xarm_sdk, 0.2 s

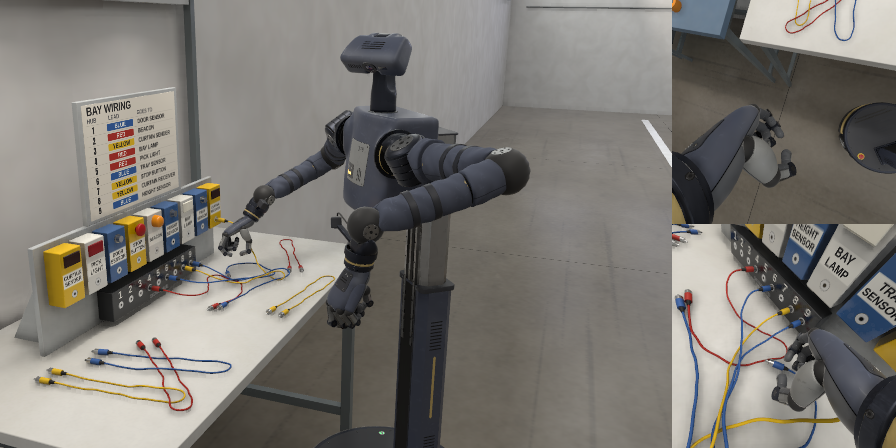R 388 -362 62, 2 26 -97, 99 -12 -1, 11, tips 17 28 106, 18 66 108, 7 44 74, -10 40 67, -21 39 60. L 309 492 210, -49 -21 -84, -84 -12 52, 11, tips 17 -29 107, 18 -65 107, 7 -44 74, -10 -41 66, -21 -39 59. Base. Camera 797 1677 803, -33 -90 -29, -94 34 2
right.set_servo_cartesian([388.5, -361.9, 62.0, -179.4, -15.1, 83.1])
right.set_gripper_position(99)
right.move_thumb(17.2, 28.5, 106.5)
right.move_index(17.6, 65.5, 107.6)
right.move_middle(6.5, 43.7, 74.3)
right.move_ring(-9.7, 39.8, 66.8)
right.move_little(-21.3, 38.7, 59.5)
left.set_servo_cartesian([309.2, 491.6, 209.9, 148.1, -6.9, -77.7])
left.set_gripper_position(94)
left.move_thumb(17.5, -28.7, 106.7)
left.move_index(17.5, -64.9, 107.4)
left.move_middle(6.6, -43.9, 74.0)
left.move_ring(-9.7, -40.5, 65.6)
left.move_little(-21.1, -39.2, 59.5)
base.move(0.0, 0.0, 0.0)

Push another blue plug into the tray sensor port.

right.set_servo_cartesian([405.4, -379.7, 46.9, -180.0, -14.8, 84.8])
right.set_gripper_position(98)
right.move_thumb(17.2, 28.6, 106.5)
right.move_index(17.3, 65.4, 107.9)
right.move_middle(6.5, 43.8, 74.5)
right.move_ring(-9.7, 39.8, 66.6)
right.move_little(-20.7, 39.4, 58.7)
left.set_servo_cartesian([310.0, 491.7, 209.7, 148.1, -6.8, -77.7])
left.set_gripper_position(93)
left.move_thumb(16.7, -29.3, 106.0)
left.move_index(17.1, -65.5, 106.8)
left.move_middle(6.6, -44.0, 74.2)
left.move_ring(-9.7, -40.6, 65.7)
left.move_little(-20.9, -39.1, 59.4)
base.move(0.0, -0.1, 0.0)
